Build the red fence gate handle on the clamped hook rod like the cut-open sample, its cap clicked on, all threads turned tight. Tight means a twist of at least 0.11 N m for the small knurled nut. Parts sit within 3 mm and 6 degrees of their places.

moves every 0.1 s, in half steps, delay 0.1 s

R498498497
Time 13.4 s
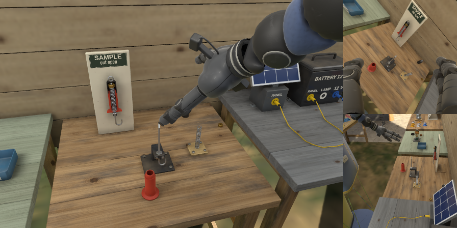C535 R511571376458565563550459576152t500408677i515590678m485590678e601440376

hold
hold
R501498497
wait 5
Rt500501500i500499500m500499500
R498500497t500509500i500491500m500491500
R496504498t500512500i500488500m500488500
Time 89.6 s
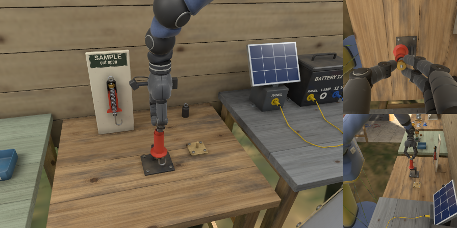C535 R494619407500600500501500600010t500483677i515517678m485514678e583463409

R496498498500602500500t500509497e508530530
R497498499500602500500i500494498
R497498499500602500500
R497498499500600500500e507532531
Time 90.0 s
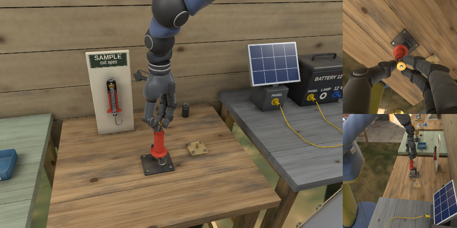C535 R493619407499600500568500573010t500483677i515516678m485514678e586470415

R498498501500600500500t500509496
R498498501502602499500
R500498500500602500500e506532526
R501498502500602500500
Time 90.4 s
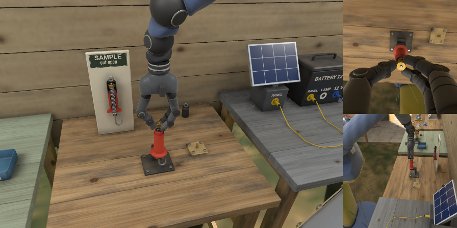C535 R493619408500600500600500508010t500483676i515516678m485513678e587475421

R501498502500602500500
R503498501500602500500e507532524
R503498501500602500500
R503498498500602500500
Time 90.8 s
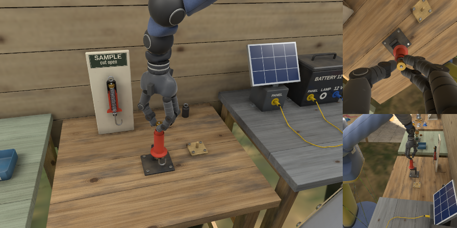C535 R493619408500600500579500438010t500483676i515516678m485514678e590482426

R503498498500600500500e508530521
R503498498500600500500
R503498498500602500500
R505498497499602498500e507530519
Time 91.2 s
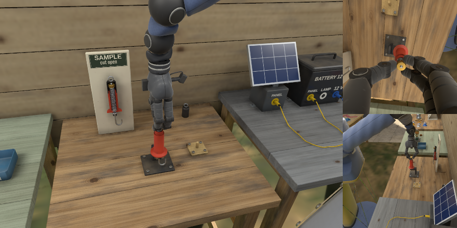C535 R493619409500600500526500403010t500483676i515516678m485514678e591486430

R505498497499602498500
R504498495500602500500e505528516
R503500494500600500500
R503498494500598500500
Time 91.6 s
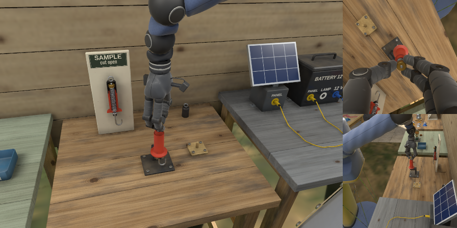C535 R494619409500600500445499416010t500483676i515516678m485514678e593494434

R503498494500598500500e504528514
R502498492500598500500
R500498493500598500500e500524512
R500498493500598500500
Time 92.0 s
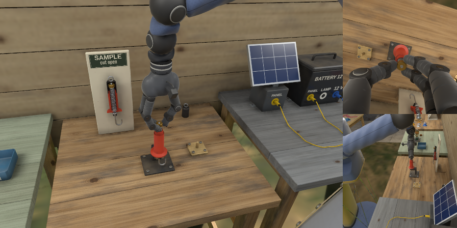C535 R494619408499600500404499473010t500483676i515517678m485514678e594499437

R499498491500596500500
R498498492500596500500e499526510
R498500492500592500500t500504499i500496499m500497499e496498498
R499498494500582500500t500501500i500500501m500500501e497480490
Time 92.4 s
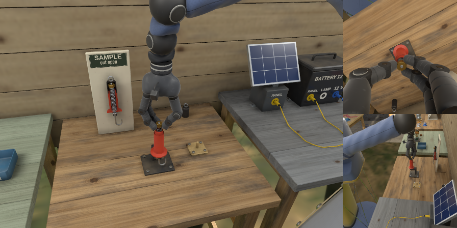C535 R494620408499600500409499542010t500483676i515517678m485514678e594502438

R499498494500550500500t500499500i500502500m500502500
R498498497500502500500t500497500i500503500m500503500
R499500498500454500500t500496499i500504499m500503499e500492496
R500498500500422500500t500495500i500505500m500506500
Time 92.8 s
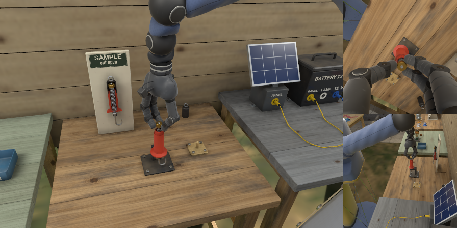C535 R494620408500600500421500561015t500481676i515519678m485517678e594499437

R499498498500408500500i500503500m500506500e498478489
R500498500499402498500i500501500m500504500
R500498500499400498500m500501500
R500496500500402500500t500499500e499478487
